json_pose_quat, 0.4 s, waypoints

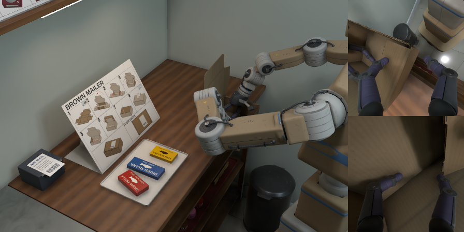R 526 24 22, 22 43 -88, 14 88 46, 77, tips 0 -16 143, 0 78 144. L 397 128 60, -2 -55 -83, -67 63 -39, 79, tips 0 49 146, 0 -47 147. Base. Camera -350 1149 1058, 59 -55 -58, -68 -73 0
{"right": {"position": [0.526, 0.024, 0.022], "rotation": [0.090, 0.094, 0.964, 0.232], "gripper": 0.077, "thumb": [0.000, -0.016, 0.143], "index": [0.000, 0.078, 0.144]}, "left": {"position": [0.397, 0.128, 0.060], "rotation": [0.115, 0.342, -0.894, 0.264], "gripper": 0.079, "thumb": [0.000, 0.049, 0.146], "index": [0.000, -0.047, 0.147]}, "base": [0.000, 0.000, 0.000]}

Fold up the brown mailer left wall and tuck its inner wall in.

{"right": {"position": [0.524, 0.024, 0.013], "rotation": [0.086, 0.097, 0.965, 0.230], "gripper": 0.097, "thumb": [0.000, -0.032, 0.148], "index": [0.000, 0.081, 0.143]}, "left": {"position": [0.402, 0.126, 0.058], "rotation": [0.093, 0.337, -0.899, 0.262], "gripper": 0.074, "thumb": [0.000, 0.044, 0.146]}}
